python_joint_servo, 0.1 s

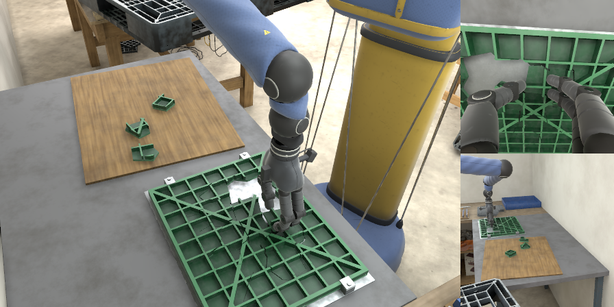R joints 82 12 -107 95 -71 -11 103, 687 85 41, 3 1 -100, 36 93 2, 40, tips 0 -33 177, 15 27 179, -15 32 178. Torso joints 873. Base. Camera 1216 430 754, -55 -52 -65, -68 73 0
arm.servo_j([1.430, 0.211, -1.873, 1.654, -1.238, -0.200, 1.804])
arm.gripper.move(0.040)
arm.move_thumb(0.000, -0.033, 0.177)
arm.move_index(0.015, 0.027, 0.179)
arm.move_middle(-0.015, 0.032, 0.178)
torso.move(0.873)
base.move(0.000, 0.000, 0.000)

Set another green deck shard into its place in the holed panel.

arm.servo_j([1.422, 0.209, -1.876, 1.645, -1.232, -0.206, 1.796])
arm.gripper.move(0.025)
arm.move_thumb(0.000, -0.025, 0.175)
arm.move_index(0.015, 0.020, 0.177)
arm.move_middle(-0.015, 0.022, 0.175)
